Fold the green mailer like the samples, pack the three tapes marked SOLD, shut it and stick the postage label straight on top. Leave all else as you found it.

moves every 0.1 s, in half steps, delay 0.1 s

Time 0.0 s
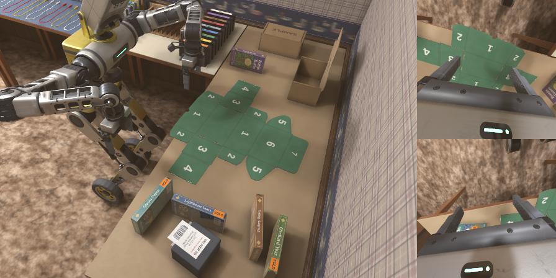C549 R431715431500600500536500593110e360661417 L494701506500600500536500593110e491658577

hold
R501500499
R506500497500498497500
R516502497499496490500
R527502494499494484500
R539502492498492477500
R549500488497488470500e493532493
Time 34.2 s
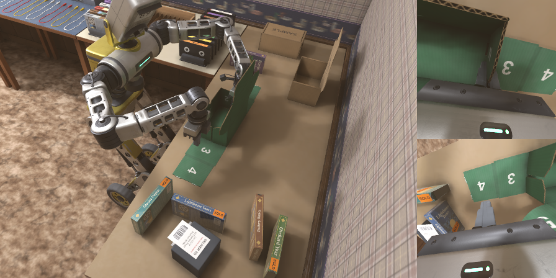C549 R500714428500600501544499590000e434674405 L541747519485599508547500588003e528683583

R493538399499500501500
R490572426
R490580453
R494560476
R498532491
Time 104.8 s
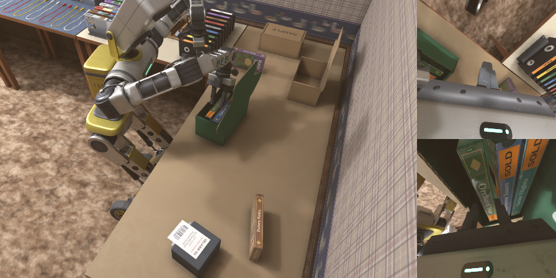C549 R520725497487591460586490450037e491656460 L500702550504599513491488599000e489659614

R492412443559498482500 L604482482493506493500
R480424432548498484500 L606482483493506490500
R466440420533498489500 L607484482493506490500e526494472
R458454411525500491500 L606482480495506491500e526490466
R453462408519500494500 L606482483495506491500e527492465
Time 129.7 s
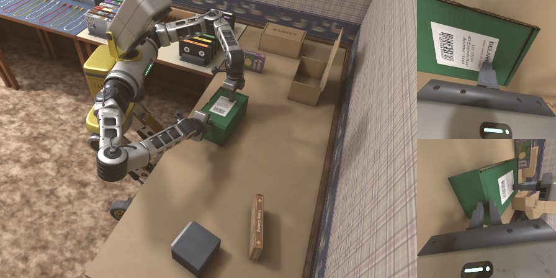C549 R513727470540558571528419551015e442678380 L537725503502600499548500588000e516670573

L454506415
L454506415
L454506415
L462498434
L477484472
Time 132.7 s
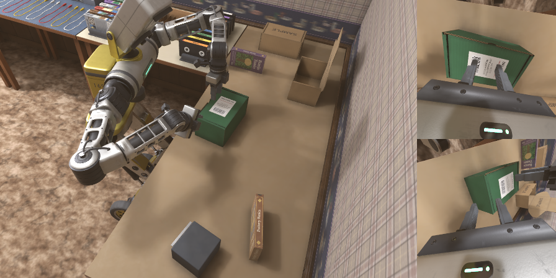C549 R497711454535571561534429562041e420681377 L520712503501600498548501588040e513664578

R432456451475500514500 L532464608503500503500e469494585
R456472469485500511500 L532464608e466500579
R484490488 L530468599e467502568
R497500497497500503500 L519480563e479502540
hold
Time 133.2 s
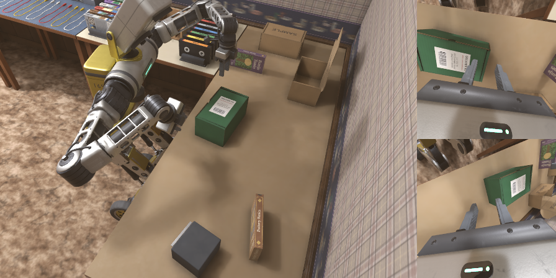C549 R485703446529581551539442571041e415683377 L528703528500600499548501588040e506663595

hold
hold
hold
hold
hold
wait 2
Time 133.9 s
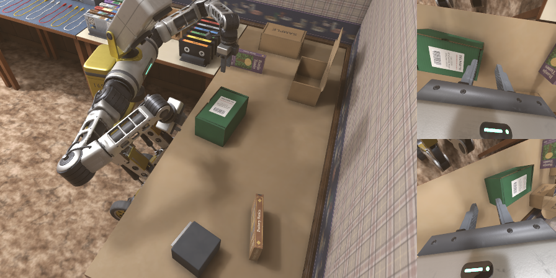C549 R485704446528582550540443572041e415682377 L529702530500600500548500588040e505663597

hold
hold
hold
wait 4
L501500501
hold
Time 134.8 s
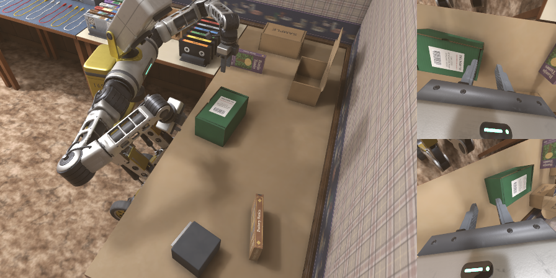C549 R485704446528582550540443572041e415682377 L529702531500600500548500588040e505663597

done
